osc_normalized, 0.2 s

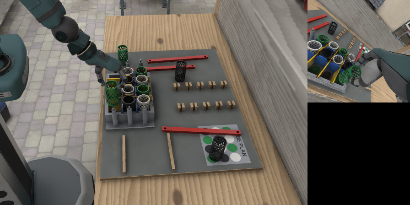R 435 -130 190, 0 0 -100, 93 -36 0, 39, tips 15 18 124, 24 72 125, 7 73 125. Base. Camera 372 -868 843, 19 67 -71, 97 -26 2

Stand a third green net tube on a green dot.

[-0.001, 0.006, -0.009, 0.000, 0.000, 0.000, 0.50, 0.000, 0.000, 0.000, 0.000, 0.000, 0.000, 0.000, 0.000, 0.000, 0.000, 0.000, 0.000]
